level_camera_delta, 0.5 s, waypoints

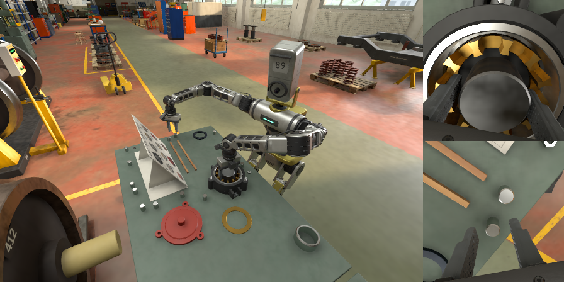R -258 701 1123, 0 100 0, -96 0 26, 40. L 87 724 725, 0 100 0, 89 0 45, 77. Base. Camera 774, 0 58 82, 100 0 0

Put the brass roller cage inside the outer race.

R501501501 L500506500500500500504 B500500500
